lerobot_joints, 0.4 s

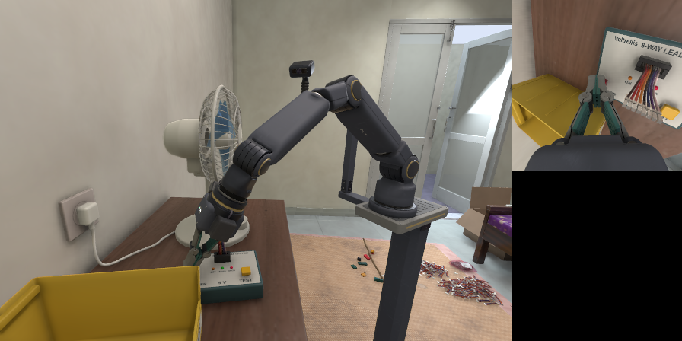R joints 3 48 17 71 -42 44 131, 736 18 67, 44 -21 -87, -88 9 -47, 0. Camera 811 411 349, -45 -85 -26, -88 47 1
{"j1.pos": 2.7, "j2.pos": 47.8, "j3.pos": 17.5, "j4.pos": 71.4, "j5.pos": -42.4, "j6.pos": 43.6, "j7.pos": 131.5, "grip.pos": 0}

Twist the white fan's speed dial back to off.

{"j1.pos": 2.7, "j2.pos": 47.4, "j3.pos": 17.7, "j4.pos": 71.0, "j5.pos": -42.1, "j6.pos": 44.2, "j7.pos": 131.0, "grip.pos": 0}
